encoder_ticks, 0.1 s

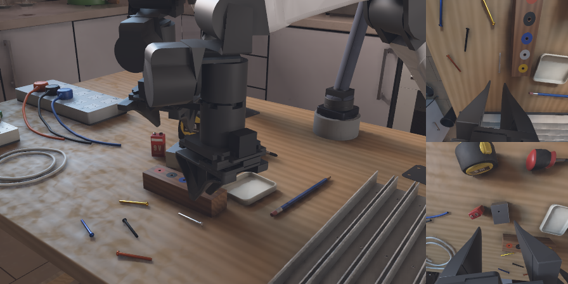R joints 31 34 69 81 91 5, 368 -114 83, -5 -5 -100, -44 90 -2, 66. L joints 23 41 62 76 91 109, 474 82 65, 3 1 -100, -100 7 -3, 26. Camera 834 503 377, -62 -68 -39, -74 67 0
2401,2439,2836,2966,3084,2105,66,2312,2512,2751,2911,3087,3292,26

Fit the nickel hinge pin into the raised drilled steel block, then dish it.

2401,2440,2834,2966,3084,2105,63,2312,2514,2749,2911,3087,3293,26
